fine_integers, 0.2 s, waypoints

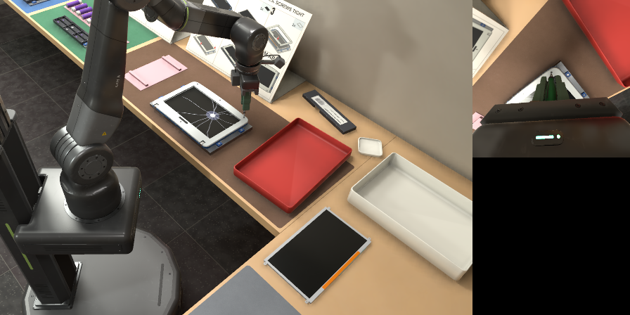R 481 239 82, 1 0 -100, 12 -99 0, 17. Base. Camera 370 -765 900, 7 69 -72, 100 -4 5
48120,23864,8236,-31332,-1815,-197,1696,0,0,0

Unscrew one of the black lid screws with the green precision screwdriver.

48081,23768,7690,-26810,-16161,-163,763,44,-39,0
